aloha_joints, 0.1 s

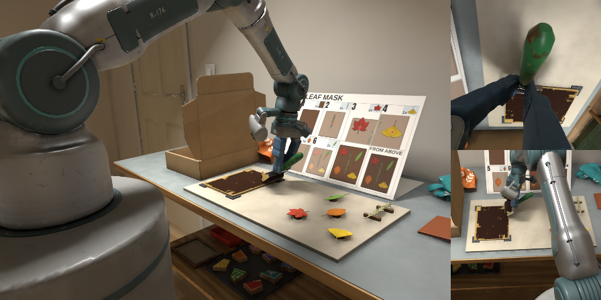R joints 7 59 74 10 51 -77, 685 -50 867, -5 15 -99, -88 45 11, 13. Torso joints 243. Base. Camera -199 -444 1176, 81 54 -25, 54 -84 -6
[0.130, 1.034, 1.292, 0.182, 0.890, -1.341, 0.14, 0.243, 0.000, 0.000, 0.000]

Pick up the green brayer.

[0.126, 1.035, 1.293, 0.177, 0.889, -1.336, 0.04, 0.243, 0.000, 0.000, 0.000]
